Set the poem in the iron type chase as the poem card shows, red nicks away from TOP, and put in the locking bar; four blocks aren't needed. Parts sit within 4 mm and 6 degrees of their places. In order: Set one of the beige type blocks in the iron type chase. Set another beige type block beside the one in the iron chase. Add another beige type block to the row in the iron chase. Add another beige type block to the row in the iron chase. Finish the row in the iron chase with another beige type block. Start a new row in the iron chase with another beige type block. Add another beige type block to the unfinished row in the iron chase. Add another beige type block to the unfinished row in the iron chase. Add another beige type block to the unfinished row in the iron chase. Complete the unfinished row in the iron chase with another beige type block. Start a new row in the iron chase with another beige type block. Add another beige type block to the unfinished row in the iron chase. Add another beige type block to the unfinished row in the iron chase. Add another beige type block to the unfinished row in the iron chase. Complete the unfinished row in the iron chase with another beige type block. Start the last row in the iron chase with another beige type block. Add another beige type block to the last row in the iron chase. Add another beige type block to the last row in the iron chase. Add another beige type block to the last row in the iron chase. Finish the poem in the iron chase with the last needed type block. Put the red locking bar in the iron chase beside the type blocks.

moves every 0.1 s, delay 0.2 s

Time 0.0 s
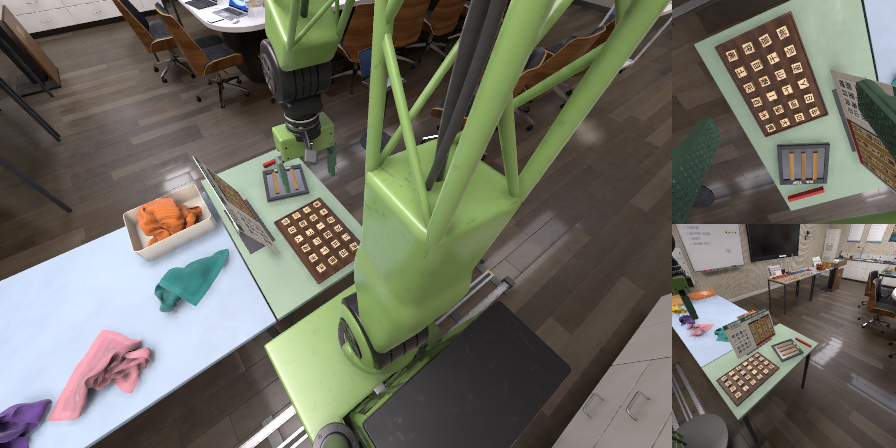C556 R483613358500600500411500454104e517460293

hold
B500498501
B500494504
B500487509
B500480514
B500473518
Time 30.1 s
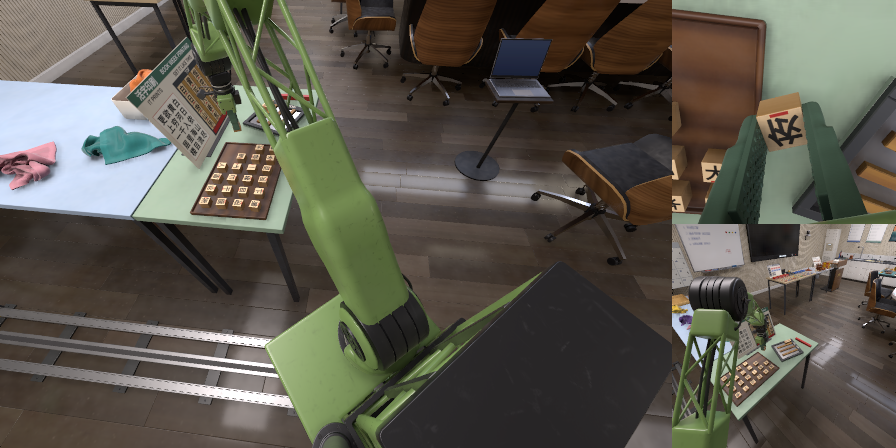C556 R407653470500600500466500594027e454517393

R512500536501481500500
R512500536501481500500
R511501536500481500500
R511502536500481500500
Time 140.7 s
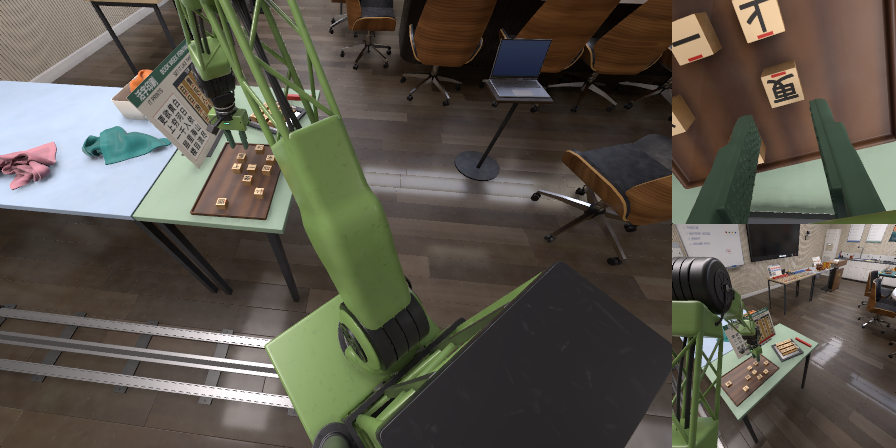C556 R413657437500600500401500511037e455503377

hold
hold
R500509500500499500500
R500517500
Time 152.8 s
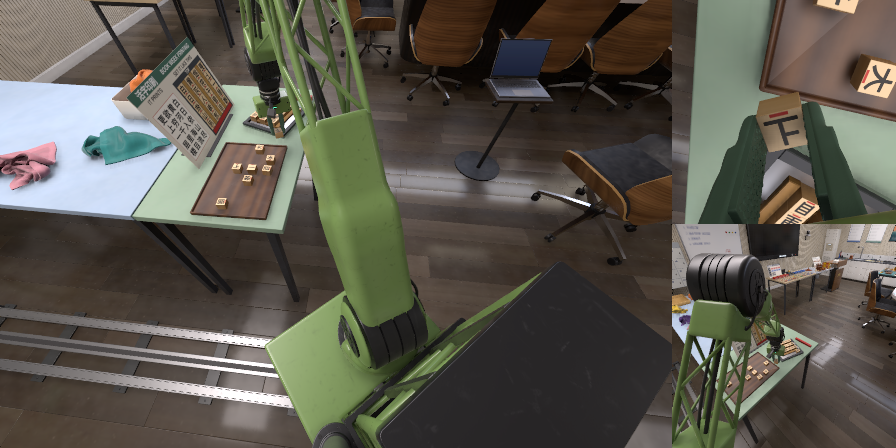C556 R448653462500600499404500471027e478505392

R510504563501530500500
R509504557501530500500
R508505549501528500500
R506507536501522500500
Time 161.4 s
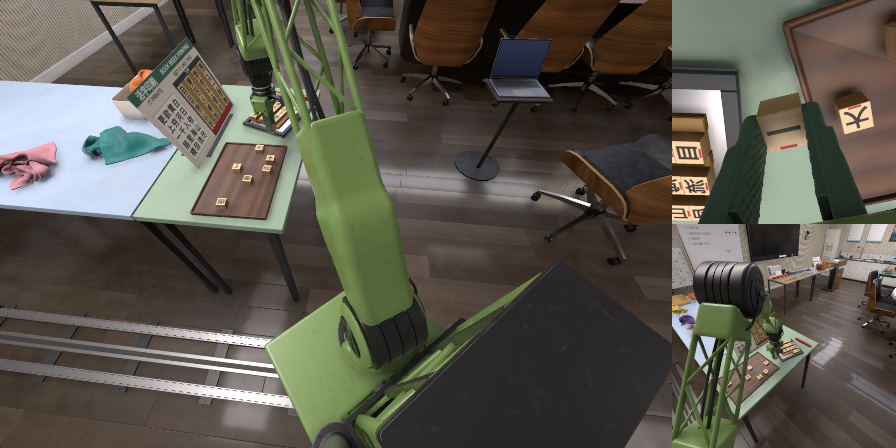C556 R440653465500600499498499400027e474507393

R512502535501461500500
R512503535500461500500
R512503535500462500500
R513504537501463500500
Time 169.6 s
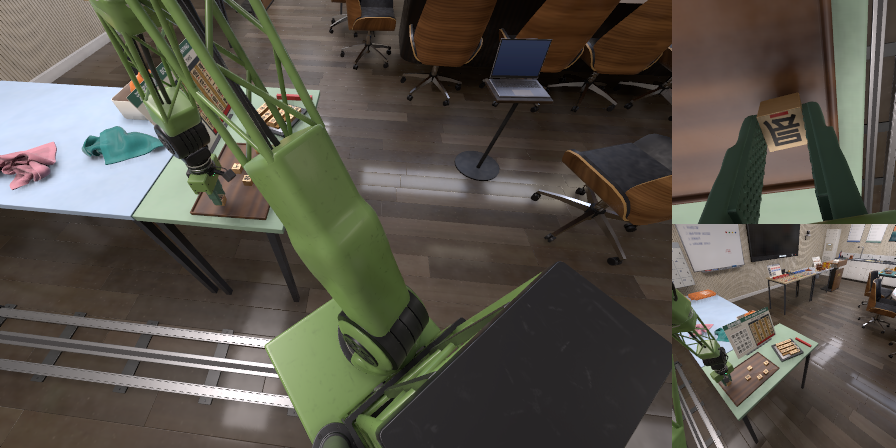C556 R408658384500600500496500400027e447491350

R516491542500527500500
R520496553500530500500
R522496559500530500500
R523498562500530500500
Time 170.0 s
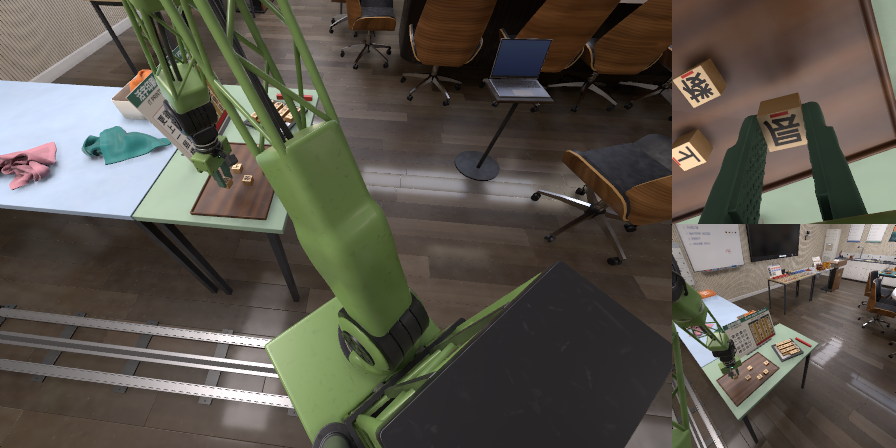C556 R415653400500600500461500408027e455491356

R523499563500530500500
R523499563501530500500
R523499562501531500500
R523500562501531499500
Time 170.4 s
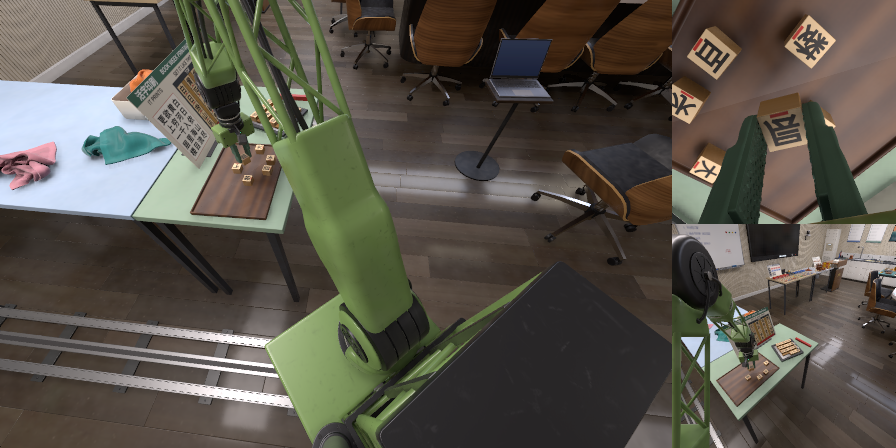C556 R426652430500600499421499439027e463495371

R523501562501530499500
R523502562501530500500
R523502562501530500500
R523503562500530500500
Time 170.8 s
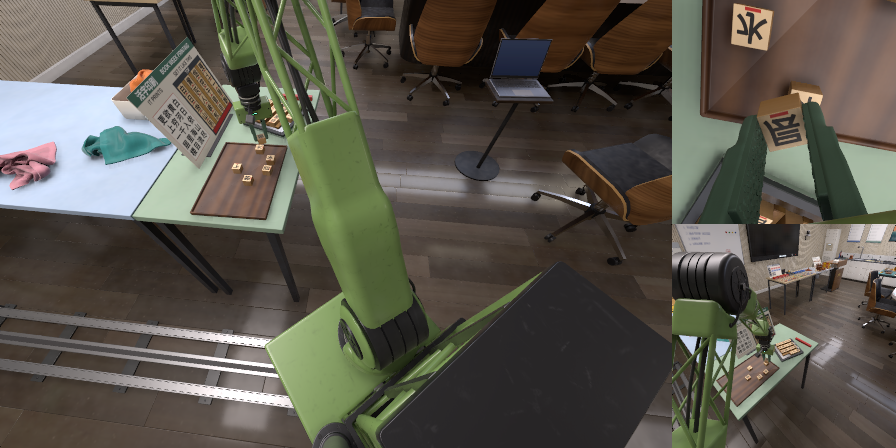C556 R436653456500600500402500480027e469503385

R523504561500530500500
R521504557501530500500
R518505548501529500500
R512508535501523500500
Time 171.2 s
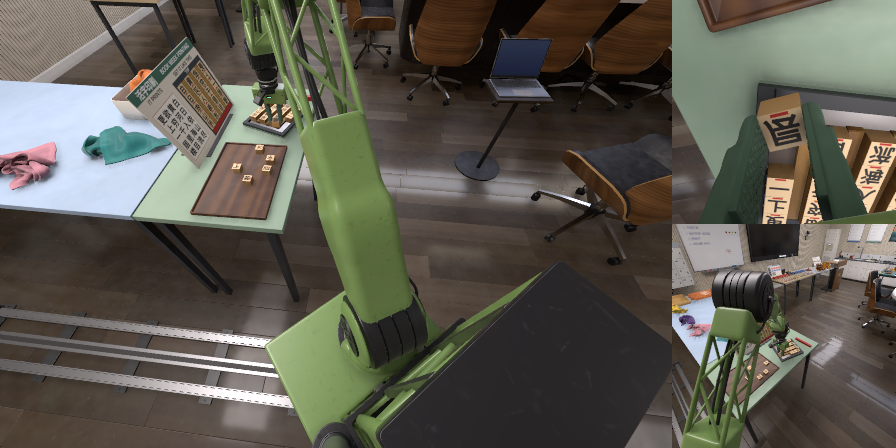C556 R445654479500600499402500519027e476513399

R508509523501516500500
R503506510501508500500
R501502503
hold
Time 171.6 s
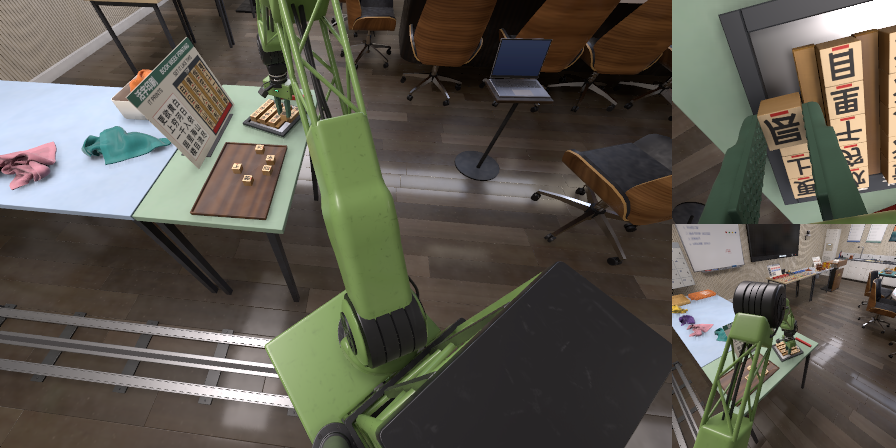C556 R449657489500600500410500543027e478519406

hold
R500502500
R500504500500501500500
R500509500
R500511500
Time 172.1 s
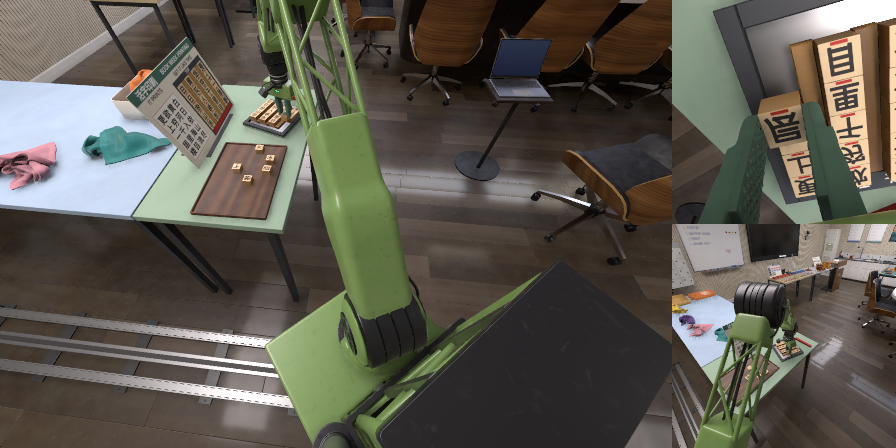C556 R449658489500600500410500543027e478519407

R500511500
R500509500
R500507501
R500506501
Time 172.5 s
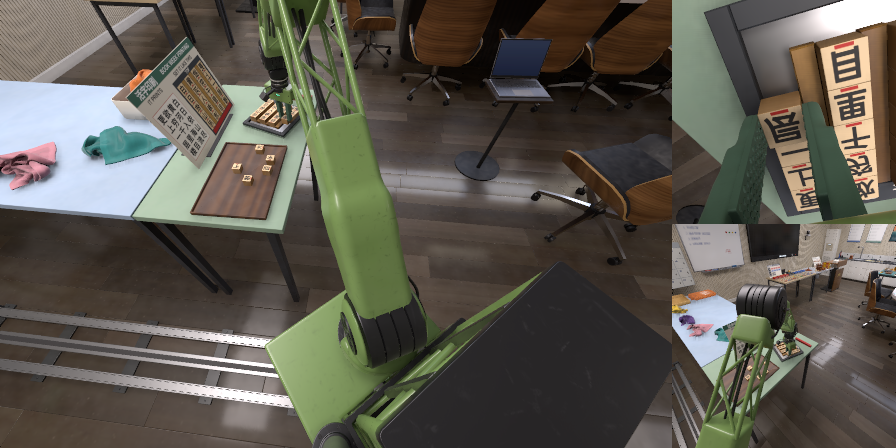C556 R449662489500600500410500544027e477522408

R500503501
R501501501
hold
hold
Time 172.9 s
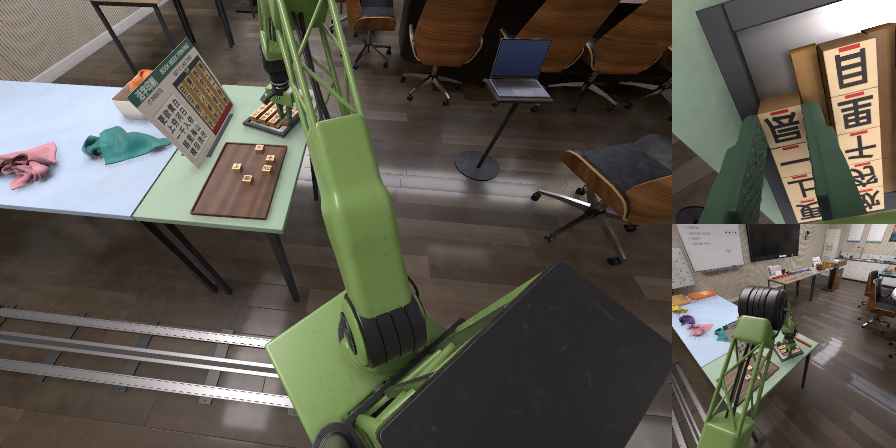C556 R449664490500600500410500544027e477523409

R500500501500500500510
hold
hold
R500500500
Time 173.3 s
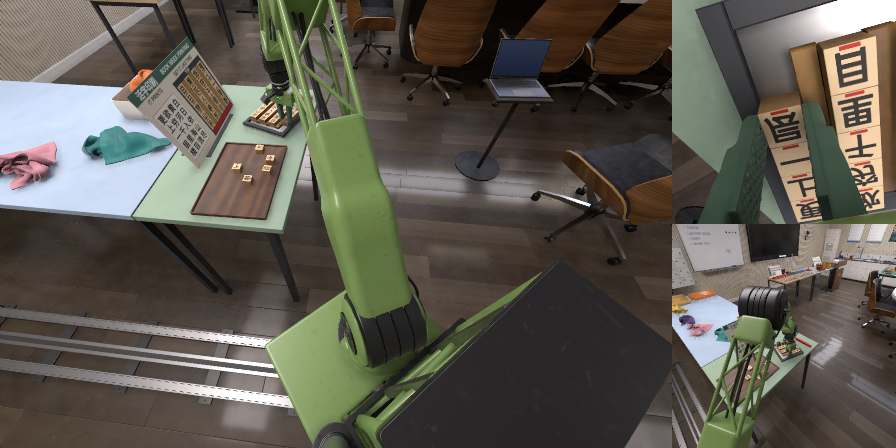C556 R449664490500600500410500544034e477523409

R500498500
R500489500
R500479499500499500500
R498474492500494500500
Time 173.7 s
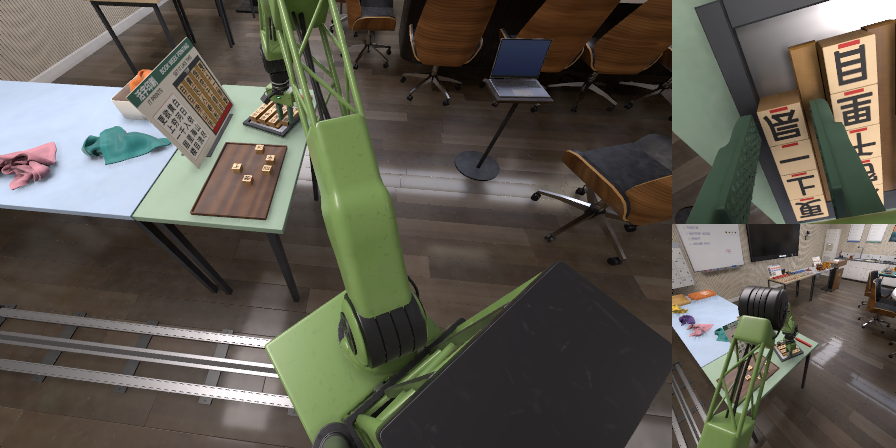C556 R449662490500600500410500544037e477522408

R495476483500487499500
R490483470500477499500
R487492457500468500500
R484497447499463500500
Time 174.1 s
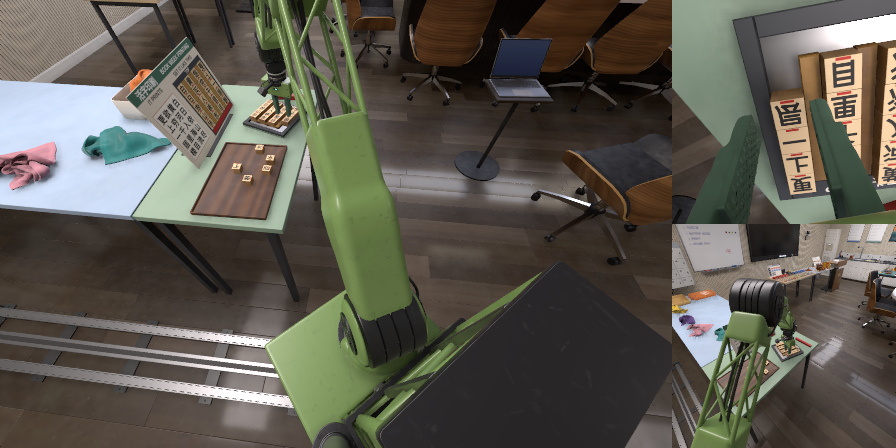C556 R446652481500600500402500520037e477514401

R483497440499461500500
R481499437500461500500
R481500436500461500500
R481501436499461500500
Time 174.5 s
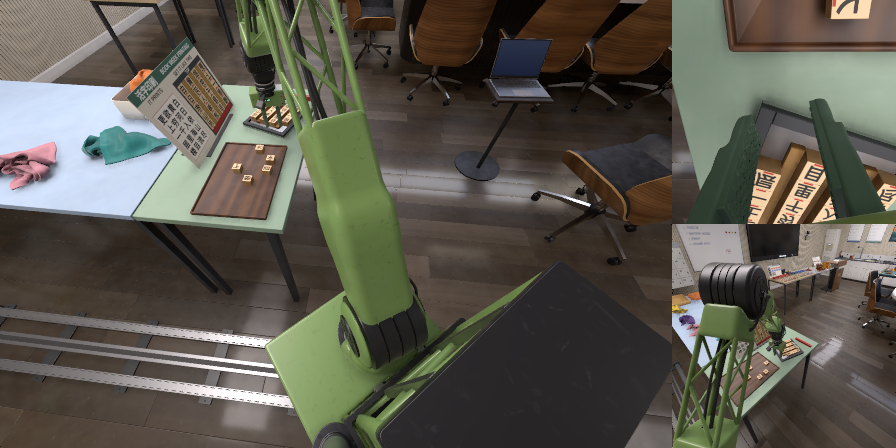C556 R439652459500600501405500470037e472503387

R481502437499461500500
R481503437499461500500
R481505438499461499500
R483505443499462500500
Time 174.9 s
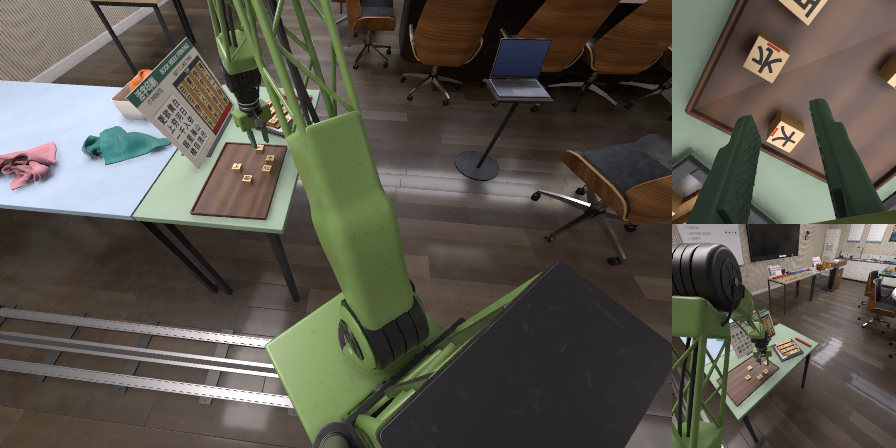C556 R430653428500600500443500418037e466496373

R486506451500464500500
R490509465500472500500
R492510477499482500500
R497508489499492500500
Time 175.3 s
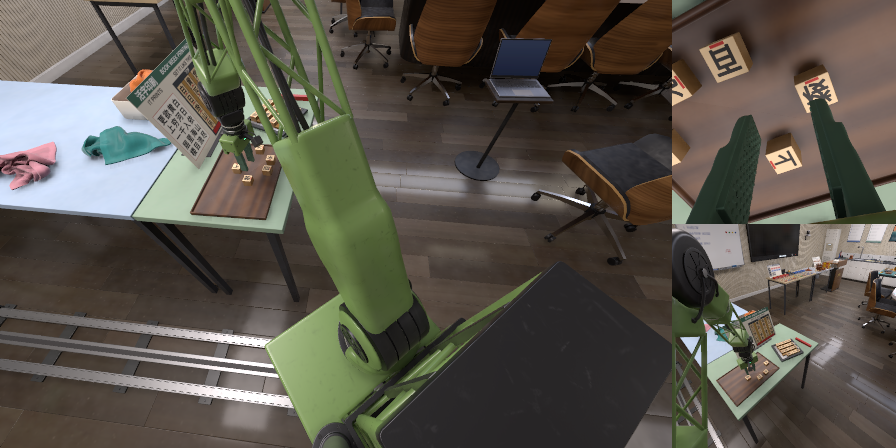C556 R424656410500600501486501401037e460492364

hold
R500500500
hold
hold
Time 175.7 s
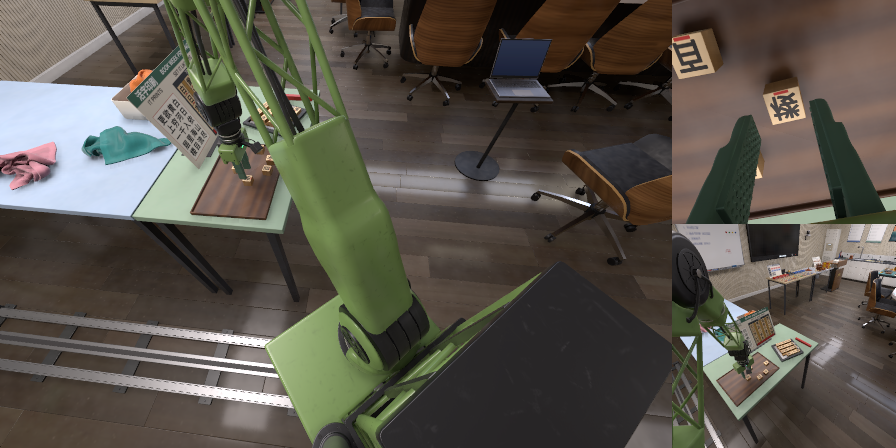C556 R424657408500600500490500400037e458493364

hold
R500509499
R499517499
R499519499
R500515499
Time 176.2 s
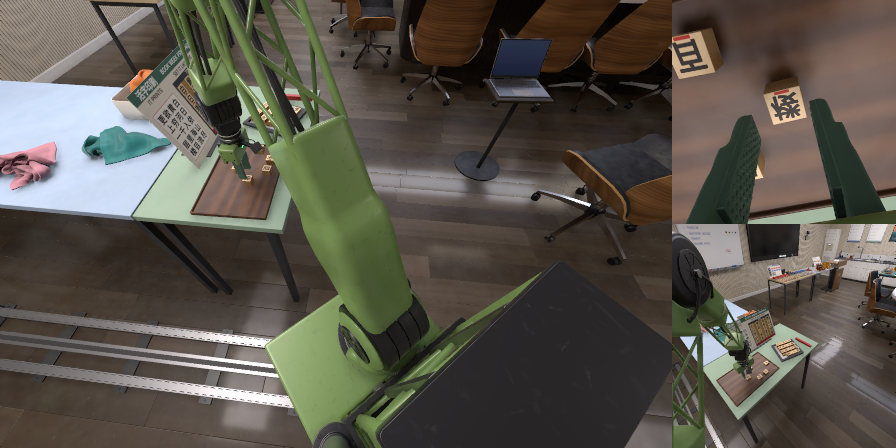C556 R424660408500600500490500401037e457495366

R500510500
R500507501
hold
hold
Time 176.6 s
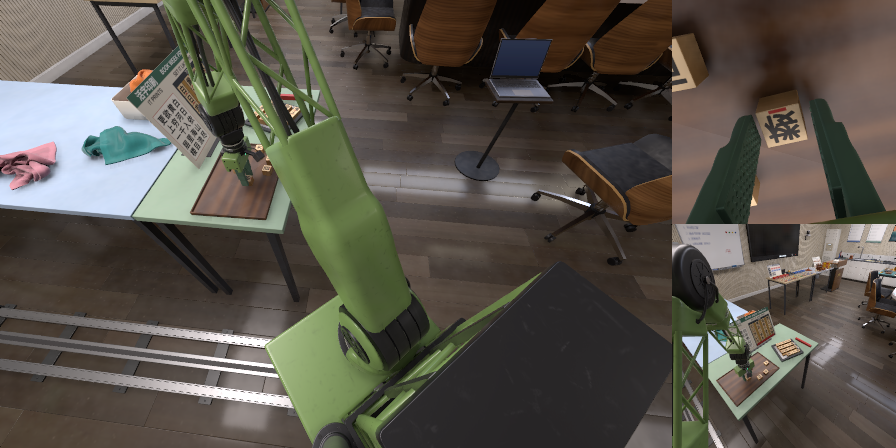C556 R424665408500600500490500401037e454498369

hold
R500500500500499500483
hold
hold
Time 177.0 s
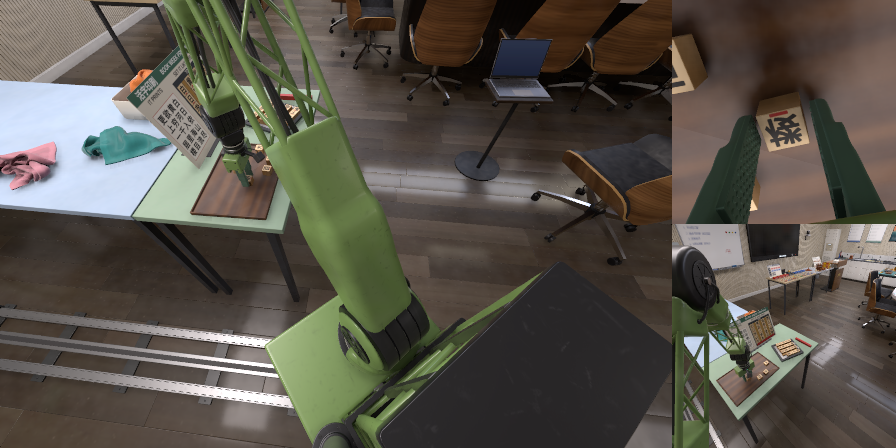C556 R424666408500600500490500400034e454498369

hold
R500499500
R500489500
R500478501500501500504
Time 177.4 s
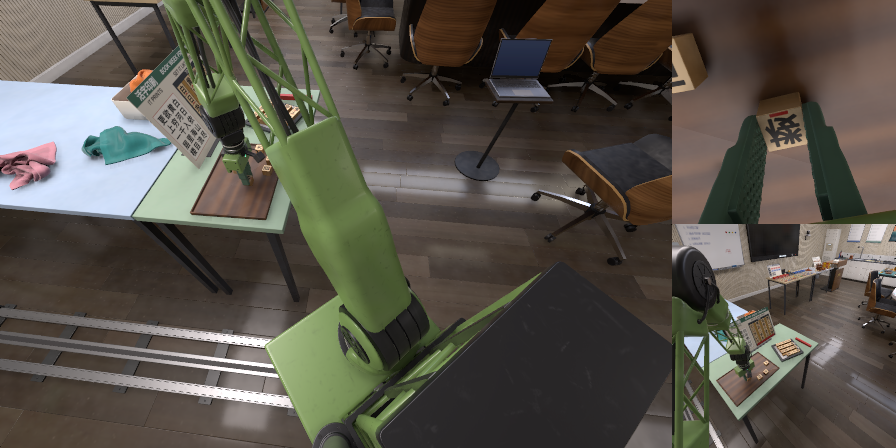C556 R424665408500600500491500400027e454498369

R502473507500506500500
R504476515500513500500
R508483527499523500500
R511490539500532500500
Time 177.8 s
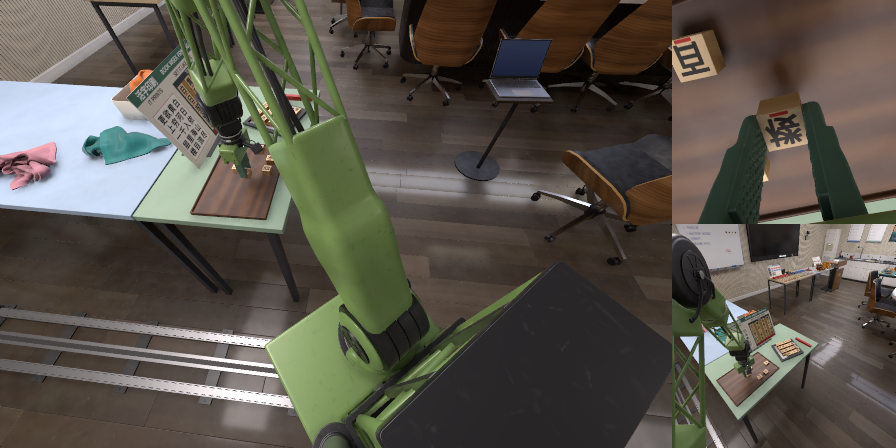C556 R425655412500600500477500403028e460493365

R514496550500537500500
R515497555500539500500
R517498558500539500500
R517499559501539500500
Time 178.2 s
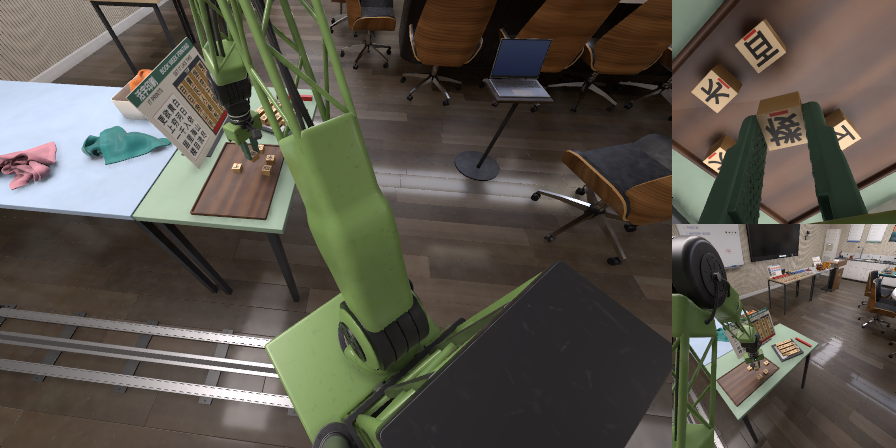C556 R430653431500600499435499424027e466496373

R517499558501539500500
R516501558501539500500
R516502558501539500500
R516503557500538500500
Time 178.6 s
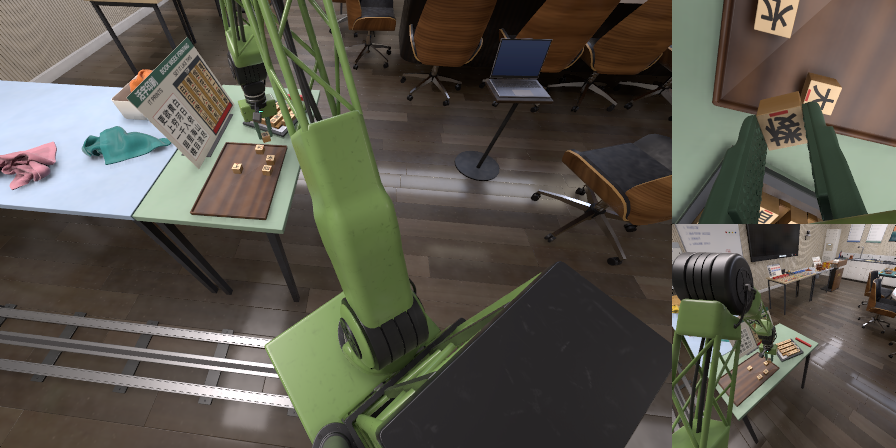C556 R438653458500600499402500479027e471503386

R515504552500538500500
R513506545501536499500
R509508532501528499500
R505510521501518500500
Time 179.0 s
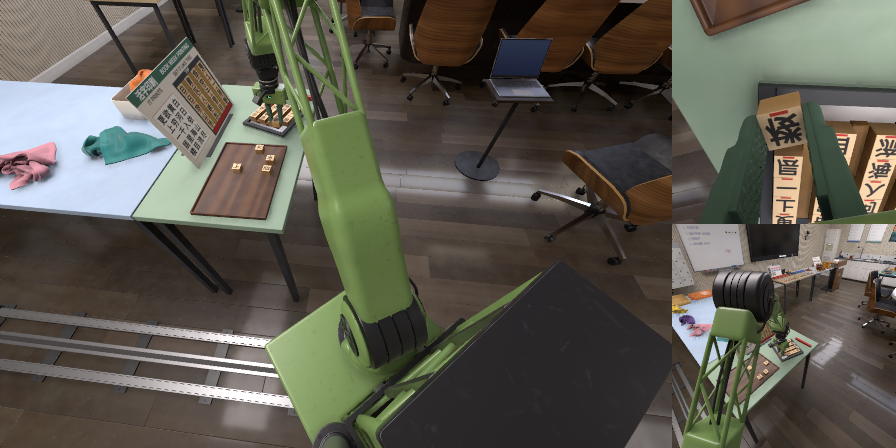C556 R444654477500600499404500528027e475512399

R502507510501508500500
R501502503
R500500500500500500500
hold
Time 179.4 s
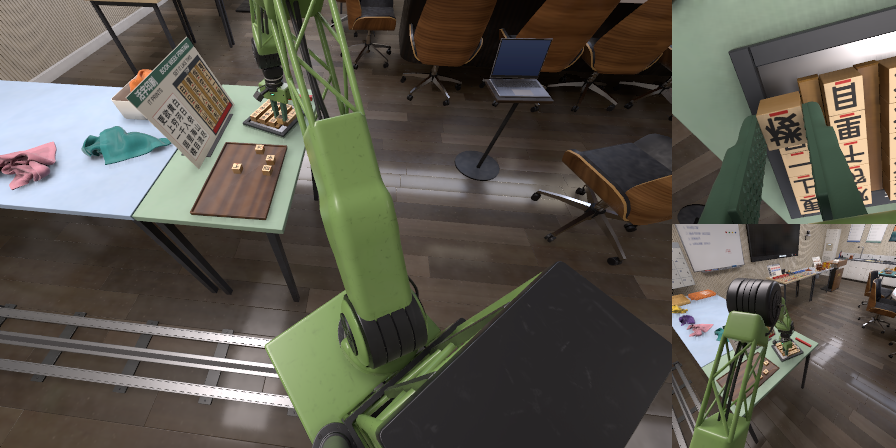C556 R445657483500600500410500543027e476516403

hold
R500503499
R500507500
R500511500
